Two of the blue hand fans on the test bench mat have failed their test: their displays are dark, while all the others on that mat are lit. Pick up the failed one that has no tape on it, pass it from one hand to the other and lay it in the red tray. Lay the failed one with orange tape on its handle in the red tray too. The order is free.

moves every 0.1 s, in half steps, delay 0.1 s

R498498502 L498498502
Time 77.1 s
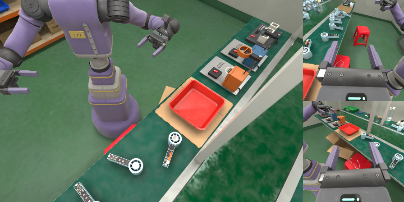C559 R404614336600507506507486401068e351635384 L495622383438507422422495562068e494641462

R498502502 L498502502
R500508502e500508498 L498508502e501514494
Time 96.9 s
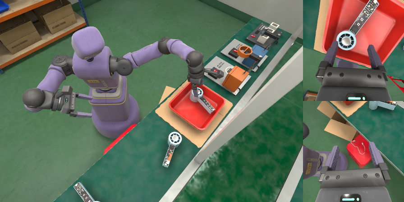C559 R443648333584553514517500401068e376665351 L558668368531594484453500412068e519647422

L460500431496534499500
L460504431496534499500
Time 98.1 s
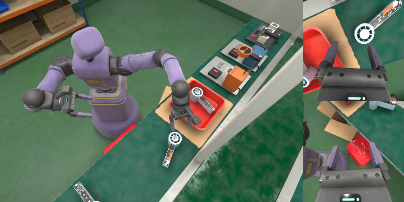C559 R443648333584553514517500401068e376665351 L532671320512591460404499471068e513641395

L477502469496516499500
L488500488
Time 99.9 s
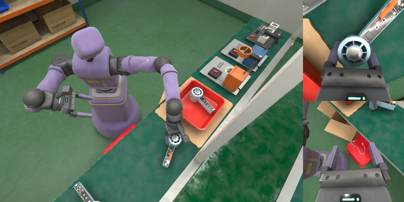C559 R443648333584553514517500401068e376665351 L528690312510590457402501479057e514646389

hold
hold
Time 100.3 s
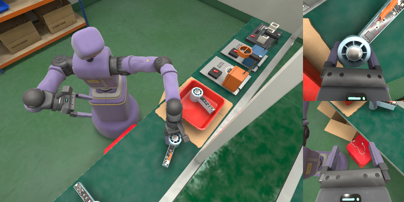C559 R443648333584553514517500401068e376665351 L528690312510590457402501479057e514646389

hold
L499480504
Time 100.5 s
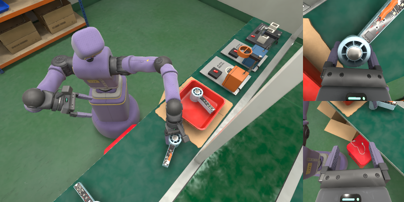C559 R443648333584553514517500401068e376665351 L528690312510590457402501479057e514646389

L499458504
L499434510498496500500
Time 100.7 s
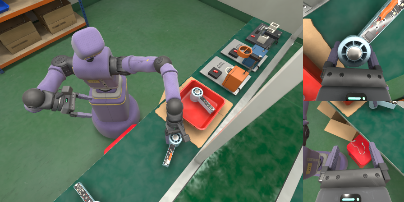C559 R443648333584553514517500401068e376665351 L528687312510590457402500479057e514645389

L503420520498488500500
L511432535500478500500
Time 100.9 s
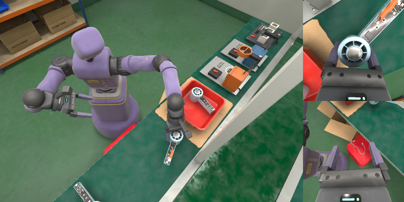C559 R443648333584553514517500401068e376665351 L528679313511590457403500476057e512643390

L517454548500470500500e501488522
L520474554500466500500
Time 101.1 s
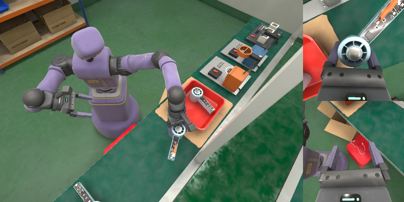C559 R443648333584553514517500401068e376665351 L530673318515590458406500467057e511640392

L520488556500464500500
L520490556500464500500
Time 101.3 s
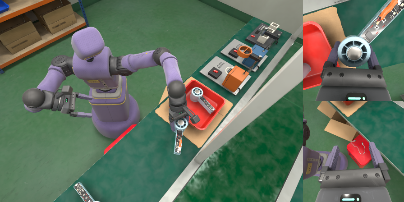C559 R443648333584553514517500401068e376665351 L533671323520590460411500455057e513640396

L518490558502464500500
L518492558502464500500
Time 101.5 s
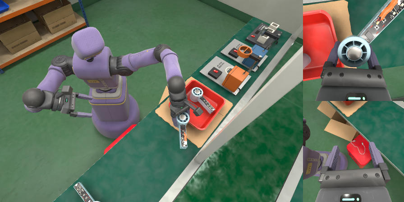C559 R443648333584553514517500401068e376665351 L535670329525590463418499443057e514639401

L520492556500464500500
L520492556500464500500
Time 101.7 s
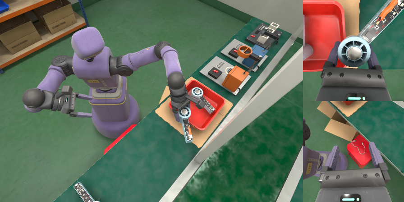C559 R443648333584553514517500401068e376665351 L537669335529590467426499432057e514639405

L518492558500464500500
L518492558502464498500
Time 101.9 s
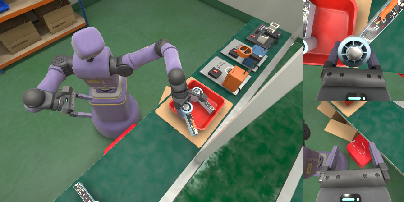C559 R443648333584553514517500401068e376665351 L540668341533590471436499423057e514639409

L518492556502464498500
L518498554500464500500
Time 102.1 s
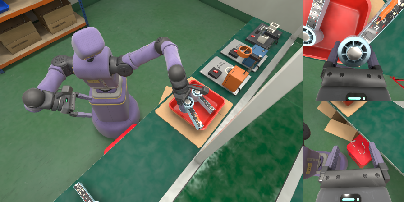C559 R443648333584553514517500401068e376665351 L542668347537590477448500415057e514638412

L518506554500466500500e505508518
L515512546500472500500
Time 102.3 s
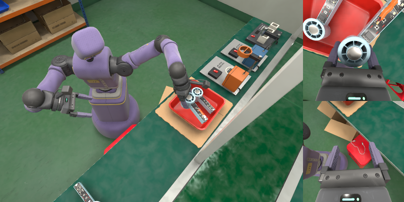C559 R443648333584553514517500401068e376665351 L544668353540590482460499409057e514638415

L509512537500478500500
L503508522502486500500
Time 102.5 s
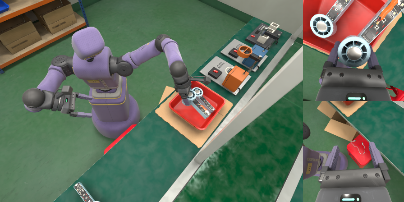C559 R443648333584553514517500401068e376665351 L546670358541590485469499405057e515640418

hold
L499498504
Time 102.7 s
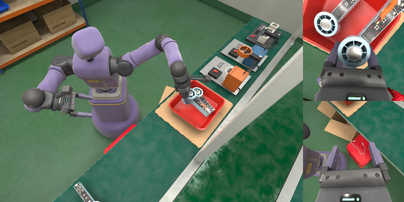C559 R443648333584553514517500401068e376665351 L546670359542590488473500404057e515640419

hold
hold
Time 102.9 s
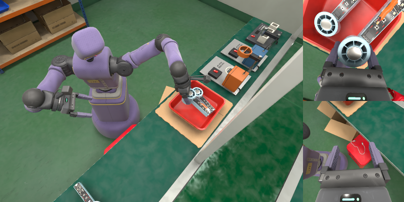C559 R443648333584553514517500401068e376665351 L546670359542590488473500404057e515640419

L498524502
L498548500498500498500
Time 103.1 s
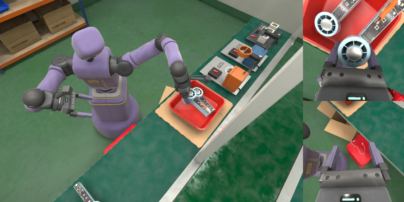C559 R443648333584553514517500401068e376665351 L546671359542590488473500404057e515640419

L496554503
L497548505
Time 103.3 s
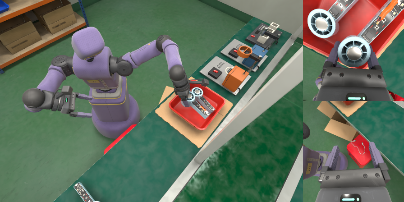C559 R443648333584553514517500401068e376665351 L546678359542590488473499404057e516642420

L496534503
L498522502
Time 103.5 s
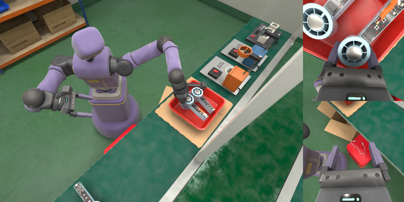C559 R443648333584553514517500401068e376665351 L546683359542590487473499404057e517644421

L498514502
L498512502
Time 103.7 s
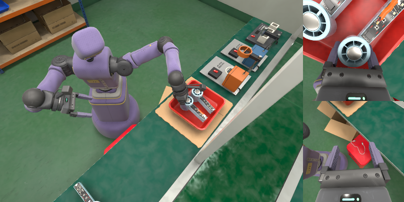C559 R443648333584553514517500401068e376665351 L546685359542590487473499404057e517645421

L499506504
L499500504500500498500
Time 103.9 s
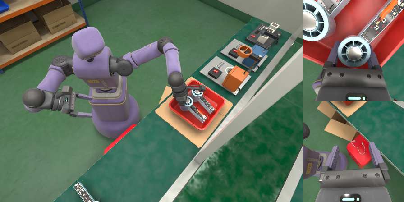C559 R443648333584553514517500401068e376665351 L546687359542590488473499404057e518645421

hold
hold
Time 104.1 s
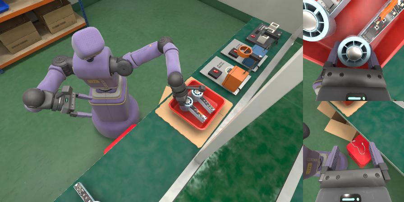C559 R443648333584553514517500401068e376665351 L546687359543589488473500404057e518645421

L496498503500500500511
hold
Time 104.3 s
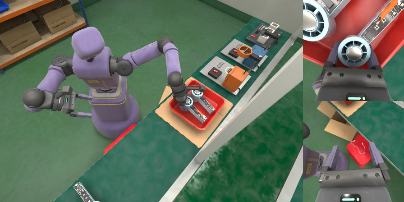C559 R443648333584553514517500401068e376665351 L546687359543589488473500404057e518645421

hold
hold
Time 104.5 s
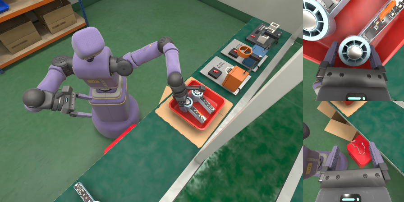C559 R443648333584553514517500401068e376665351 L546687359543590488473500404068e518645421

L500490502
L500476502
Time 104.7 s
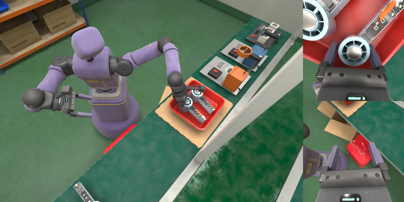C559 R443648333584553514517500401068e376665351 L546687359543590488473500404068e518645421

L499456504
L497436505
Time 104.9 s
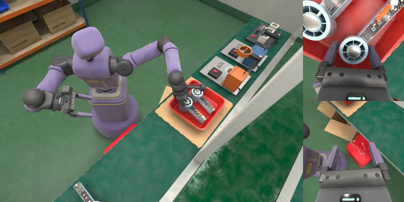C559 R443648333584553514517500401068e376665351 L547683359543590488473500404068e517644421

L491424507
L480420513
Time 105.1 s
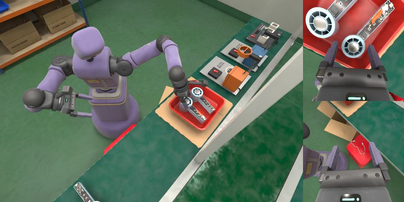C559 R443648333584553514517500401068e376665351 L546676359543590488473500404068e516642421

L465426523
L449442536
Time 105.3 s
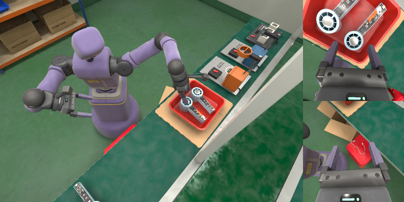C559 R443648333584553514517500401068e376665351 L543667361543590488473500404068e514639421

L445460540
L452472535
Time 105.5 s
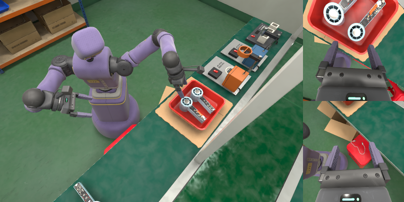C559 R443648333584553514517500401068e376665351 L537661365543589487473499404068e511636424

L467484525
L484494512
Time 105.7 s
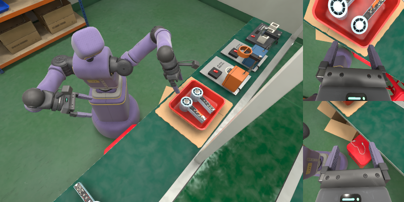C559 R443648333584553514517500401068e376665351 L533658368543589487473499404068e509635427

hold
hold
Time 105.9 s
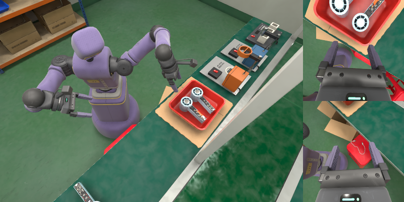C559 R443648333584553514517500401068e376665351 L532658369543589487473500404068e509635428

L498498502
hold
